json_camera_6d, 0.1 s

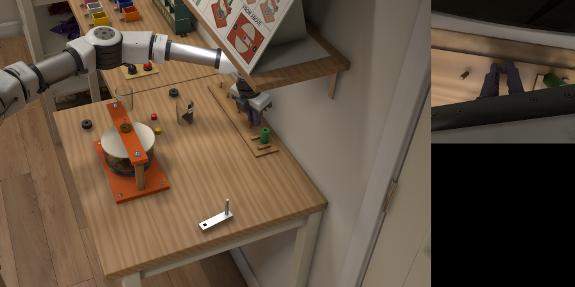R 113 -69 1580, 15 62 77, 70 49 -53, 14. Base. Camera 1028, 2 -74 -67
{"arm": {"position": [0.113, -0.069, 1.580], "rotation": [0.702, -0.615, 0.358, 0.695, 0.485, -0.530], "gripper": 0.014}, "base": [0.000, 0.000, 0.000]}

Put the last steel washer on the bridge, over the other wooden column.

{"arm": {"position": [0.112, -0.069, 1.581], "rotation": [0.702, -0.615, 0.358, 0.695, 0.485, -0.531], "gripper": 0.010}, "base": [0.000, 0.000, 0.000]}
